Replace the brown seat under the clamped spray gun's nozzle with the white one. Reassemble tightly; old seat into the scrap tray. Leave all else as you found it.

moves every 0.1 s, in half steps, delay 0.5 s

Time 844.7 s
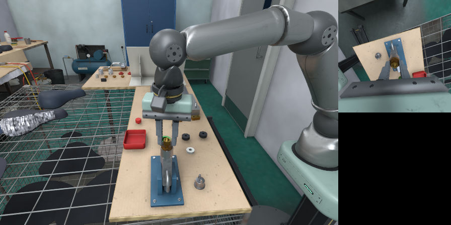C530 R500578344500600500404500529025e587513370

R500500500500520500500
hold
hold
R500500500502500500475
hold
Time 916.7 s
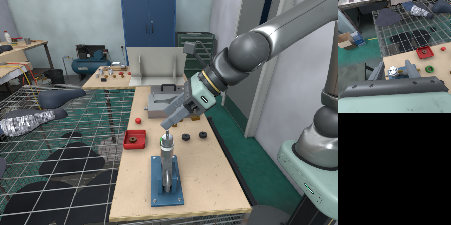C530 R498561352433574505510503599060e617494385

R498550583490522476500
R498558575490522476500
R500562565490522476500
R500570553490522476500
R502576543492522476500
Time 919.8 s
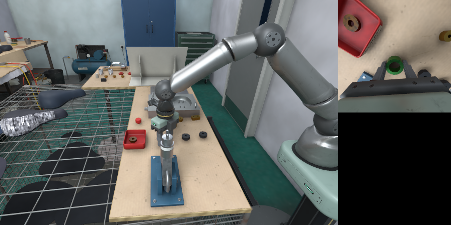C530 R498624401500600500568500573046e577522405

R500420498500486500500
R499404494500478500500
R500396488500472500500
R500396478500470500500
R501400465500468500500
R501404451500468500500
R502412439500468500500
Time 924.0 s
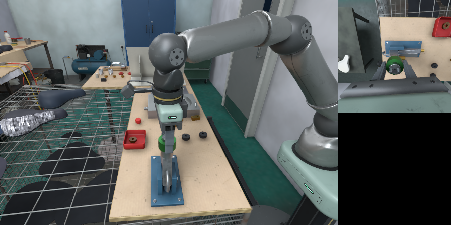C530 R500580344500600500481500598046e581516384

R500502500500546500500
R500502500500592500500
R500502500500606500500
R500502500500606500500
R500502500502608500500
R500502500502608500500
R500502500502606500500
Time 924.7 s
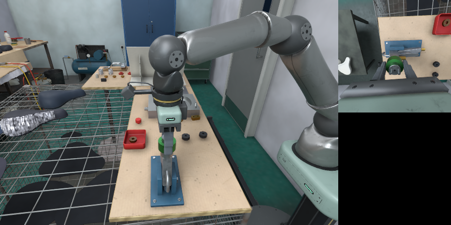C530 R500581344500600500506500600046e582516382

R500502500502608500500
R498502500502608500500
R498502500502606498500
R498502500502608498500
R498502500502606498500
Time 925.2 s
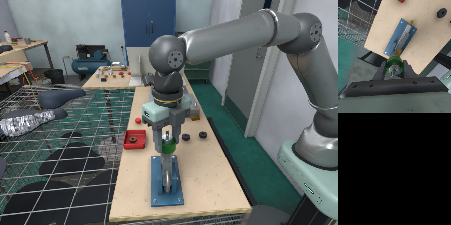C530 R500581344500600500588500547046e584514377

R498502500502606498500
R498500500502602498500
R498500500500576498500
R498500500500550498500
R498500500500538498500
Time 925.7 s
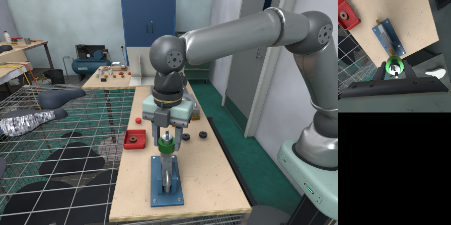C530 R500581344500600500586500448046e586513372

R498500500500536498500
R498500500500536498500
R498500500500540498500
R498500500500564498500
R498500500500592498500
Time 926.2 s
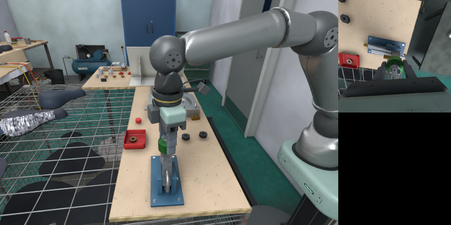C530 R500581344500600500529500404046e587513369

R498500500500604498500
R498500500500606498500
R498500500500608498500
R498500500500608498500
R498500500500606498500
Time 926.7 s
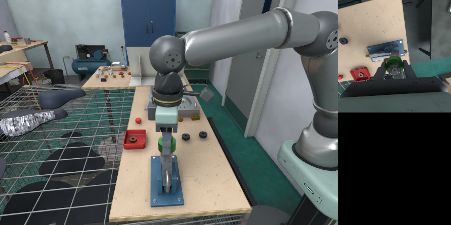C530 R500581344500600500479500402046e588514366

R498500500500606498500
R498500500500606498500
R498500500500608498500
R500500500500608498500
R500500500500606498500
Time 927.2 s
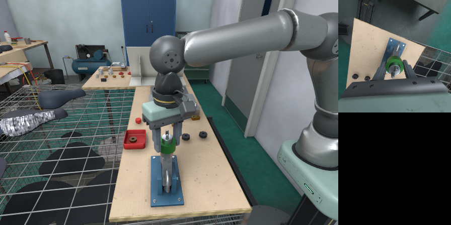C530 R500581344500600500406500467046e589514361

R500500500500606498500e501514472
R500500500500600498500
R500498500500562498500
hold
R500498500500502498500
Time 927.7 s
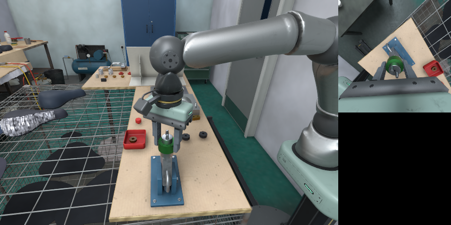C530 R500581344500600500423500564046e590516355

hold
R500500500500500500510
R500500500500500500508
R500500500500500498500
hold
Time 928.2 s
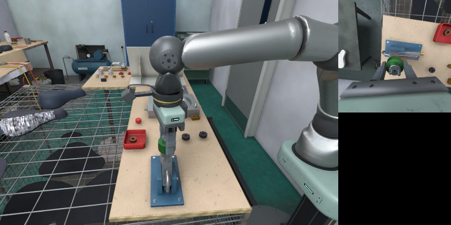C530 R500581344500600500470500596046e590518351

hold
hold
hold
hold
R500500500500456500500
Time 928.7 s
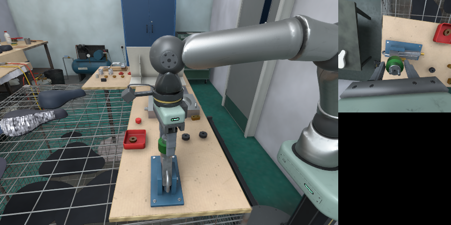C530 R500581344500600500471500596054e590518351

R500500500500412500500
R500500502500400500500
R500500500500398500500
R500498500498398500500
R500498500498398500500
R500500500500398500500
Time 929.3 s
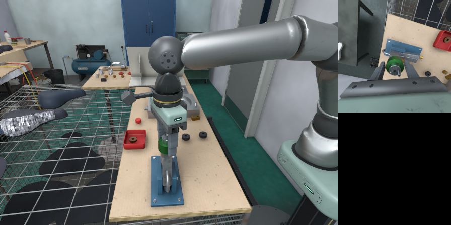C530 R500581344500600500441500581054e590517353

R500500500500398500500
R500500500500398500500
R500500500500398500500
R500500500500398500500
R500500500498398498500
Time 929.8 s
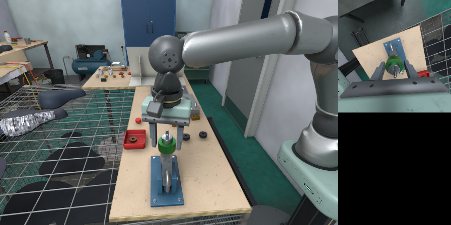C530 R500581344500600500400500496054e589515359

R500500500498398498500
R500502500500398500500
R502500500500398502500
R502500500500396500500
R500500500500396500500
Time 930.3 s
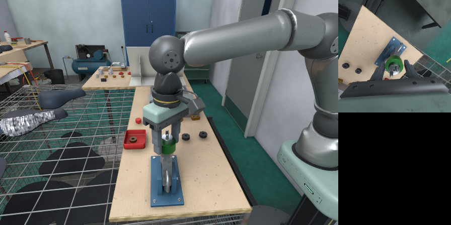C530 R500581344501600500447500415054e587514364

R498500500500398500500
R500500500500398500500
R500500500500398500500
R500500500500398500500
R500500500500398498500
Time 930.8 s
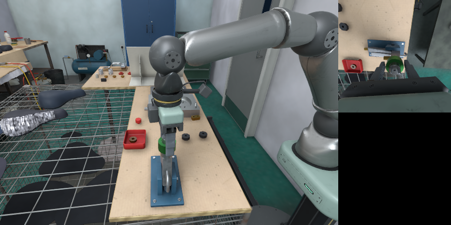C530 R500581344500600500542500409054e586514370

R500500500500398498500
R500500500498398500500
R500500500498398500500
R500502500500398500500
R500502500500398500500
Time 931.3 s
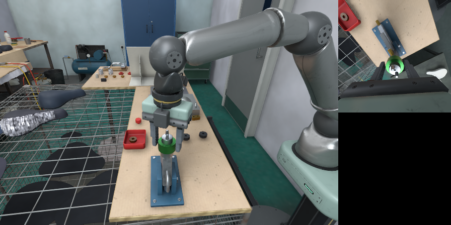C530 R500581344500600501599500484054e585514374

R500500500498398500500
R500498500498398500500
R500500500500398500500
R500500500500398500500
R500500500498406500500
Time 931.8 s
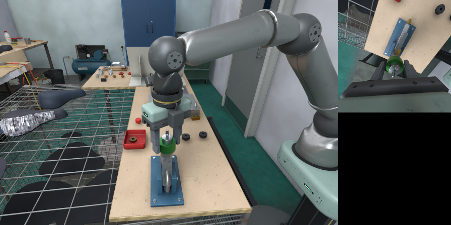C530 R500581344501600501568499573054e583515380

R500500502498442500500
R500500500500480500500
hold
hold
R500500500500500500483
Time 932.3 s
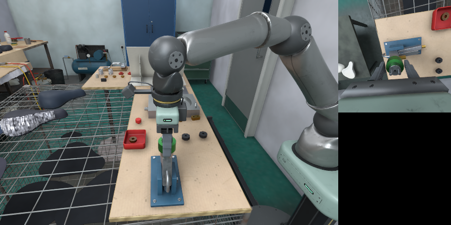C530 R500581344501600500480500598054e580517385

hold
hold
hold
hold
hold
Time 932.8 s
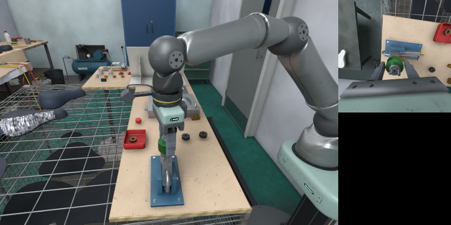C530 R500581344501600500471500596046e580517385

R500500500500546500500
R500500500500590500500
R500500500502602500500
R500500500502604500500
R500500500502604500500
R500500500502604500500
R500500500502606500500
R500500500502606500500
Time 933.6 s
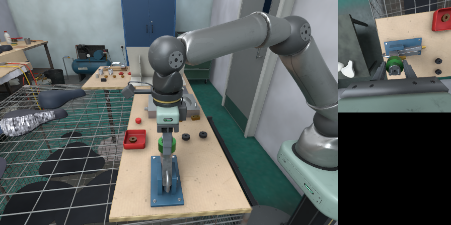C530 R500581344501600500514500599046e581516382

R500500498502604498500
R500500498502604498500
R498500498502604498500
R498500498502604498500
R498500500502604498500
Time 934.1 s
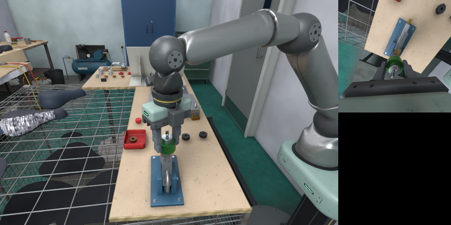C530 R500581344500600499591500541046e584514378

R498500500500604498500
R498500500500606498500
R498500500500606498500e503504472
R498500500500604498500
R498500500500604498500
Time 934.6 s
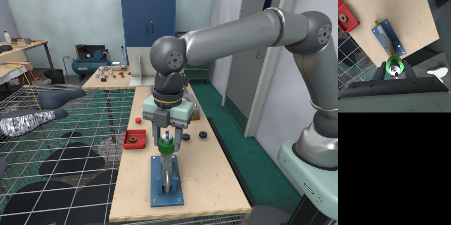C530 R500581344500600500584500446046e586513372

R498500500500604500500
R498500500500604500500
R498500500500606498500
R498500502500606498500
R498500502500604500500
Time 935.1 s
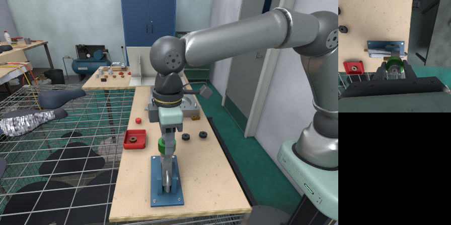C530 R500581344500600500499500400046e588514366

R498500502500604500500
R498500502500606498500
R498500502500604498500
R498500502500604498500
R500500502500602498500
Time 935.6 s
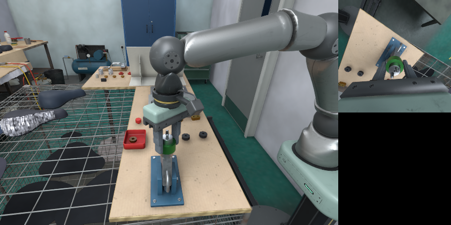C530 R500581344500600500415500448046e589514361

R500500502500584498500
R500500502500562498500
R500500500500540500500
hold
hold
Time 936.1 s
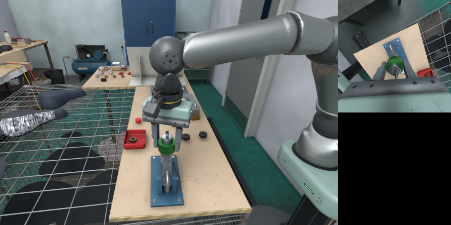C530 R500581344500600500410500543046e590516356

hold
R500500500500502500515
hold
hold
R500500500
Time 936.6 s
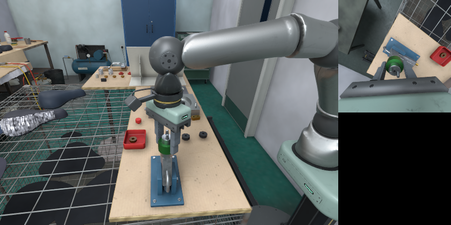C530 R500581344500600500433500574045e590517354

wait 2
R500474500
R502448500
R509428504
R523422509
R554446517
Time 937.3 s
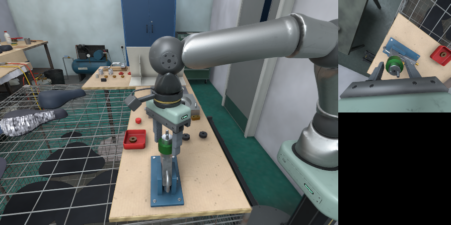C530 R500581344500600500434500575060e590517354

R579478524
R573494520
R550498516
R525500507
hold
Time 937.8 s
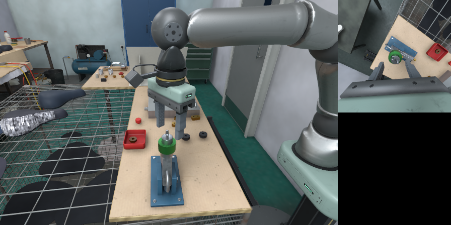C530 R504565346500600500434500575060e596510357

hold
hold
hold
hold
hold
